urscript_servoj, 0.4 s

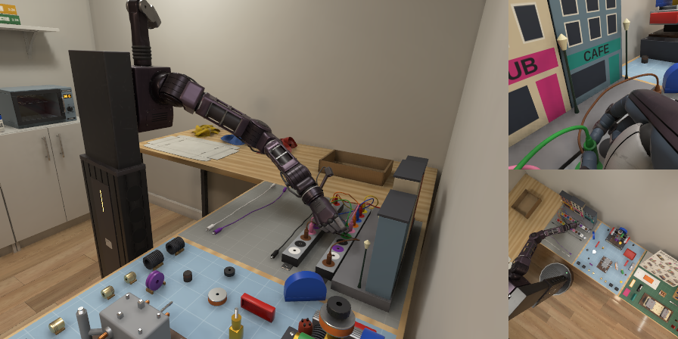R joints 52 42 121 65 -33 -22 20, 128 -794 49, 38 -63 -68, -84 -55 3, 2, tips 15 28 91, 16 48 92, 6 38 52, -9 36 47, -19 35 42. Torso joints 663. Base. Camera -612 -1045 490, 74 58 -35, 63 -78 3
servoj([0.9155, 0.7365, 2.1051, 1.1354, -0.5724, -0.3830, 0.3528])
rq_move(248)
set_thumb([0.015, 0.028, 0.091])
set_index([0.016, 0.048, 0.092])
set_middle([0.006, 0.038, 0.052])
set_ring([-0.009, 0.036, 0.047])
set_little([-0.019, 0.035, 0.042])
set_torso([0.663])
set_base([0.000, 0.000, 0.0000])

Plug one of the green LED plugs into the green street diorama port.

servoj([0.9380, 0.7289, 2.1038, 1.1301, -0.5922, -0.3609, 0.3597])
rq_move(254)
set_thumb([0.015, 0.035, 0.088])
set_index([0.017, 0.041, 0.088])
set_little([-0.018, 0.035, 0.042])
set_base([0.000, 0.000, -0.0001])
